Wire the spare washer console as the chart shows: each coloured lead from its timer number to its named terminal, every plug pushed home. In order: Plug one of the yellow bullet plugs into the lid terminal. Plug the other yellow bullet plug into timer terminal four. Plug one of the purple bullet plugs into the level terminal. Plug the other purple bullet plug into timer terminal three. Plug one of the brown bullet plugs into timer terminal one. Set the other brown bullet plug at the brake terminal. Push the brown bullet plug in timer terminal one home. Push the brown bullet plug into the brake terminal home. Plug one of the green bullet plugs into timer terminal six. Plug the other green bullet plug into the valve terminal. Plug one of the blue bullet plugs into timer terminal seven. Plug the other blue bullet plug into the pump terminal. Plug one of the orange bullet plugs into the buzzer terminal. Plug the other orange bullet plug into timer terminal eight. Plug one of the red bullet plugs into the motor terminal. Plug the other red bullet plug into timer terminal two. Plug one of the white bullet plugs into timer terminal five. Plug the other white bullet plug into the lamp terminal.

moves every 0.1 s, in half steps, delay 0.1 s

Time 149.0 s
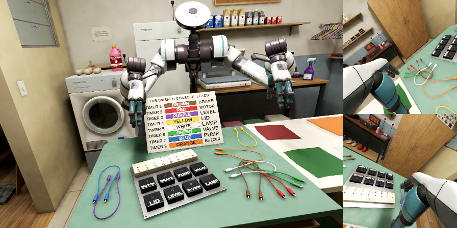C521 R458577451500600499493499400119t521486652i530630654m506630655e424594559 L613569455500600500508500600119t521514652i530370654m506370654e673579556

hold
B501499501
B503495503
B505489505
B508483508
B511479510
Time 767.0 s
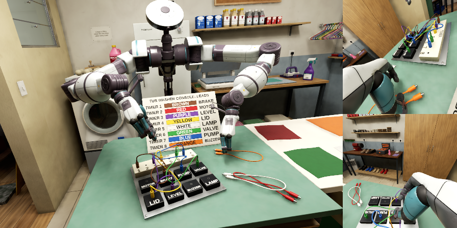C521 R475580410550586506511500401014t521534653i523582655m509555592e359553510 L556628449500600500531500595022t524471633i525413635m508446593e644526543

L500506500
L500504500
L500504500
L500504500
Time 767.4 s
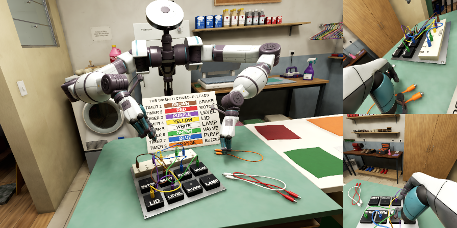C521 R475580410550586506511500401014t521534653i523582655m509555592e359553510 L556629450500600500531500595022t524471633i525413635m508446593e644527543

hold
hold
hold
L502504500t500496500i500503501
L502508502t500495500i500505501
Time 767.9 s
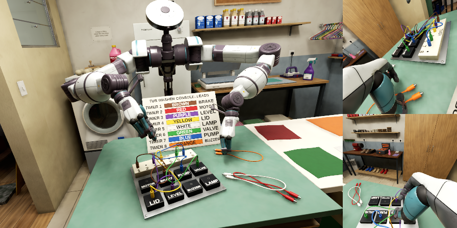C521 R475580410550586506511500401014t521534653i523582655m509555592e359553510 L556629450500600500531500595022t524471633i525413635m508446593e644527543

L500510504
L500510504i501504500
L500510504
L500510504t500499500
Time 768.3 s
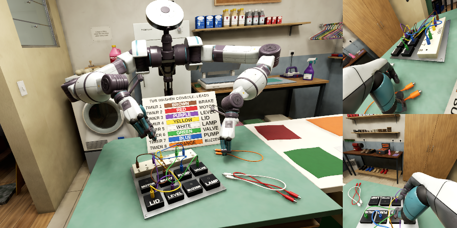C521 R475580410550586506511500401014t521534653i523582655m509555592e359553510 L556631450500600500531500595014t524466633i526418636m508446593e644528543

L500512502t500502499i500501499
L502512502t500498498i500505498m500500499
L500512500t500499500i500501500m500500501
L500510500t500499500i500501500m500499500
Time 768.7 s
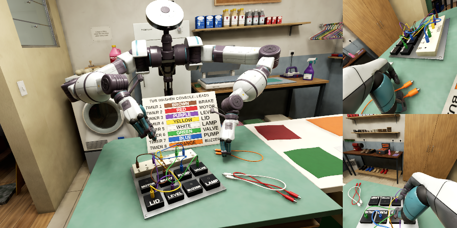C521 R475580410550586506511500401014t521534653i523582655m509555592e359553510 L556634451500600500531500595011t524465632i526421634m508446592e644529543

L500512500t500499501i500498501m500500501
L500512500
L500512500
L500510500
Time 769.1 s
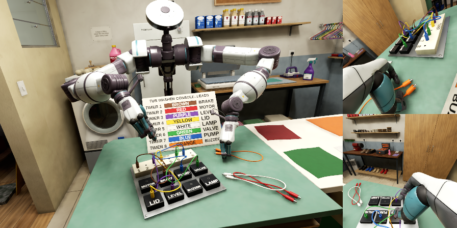C521 R475580410550586506511500401014t521534653i523582655m509555592e359553510 L556636451500600500531500595011t524464633i526420635m508446593e644531543

L500512500
L500500500
L500500500
hold
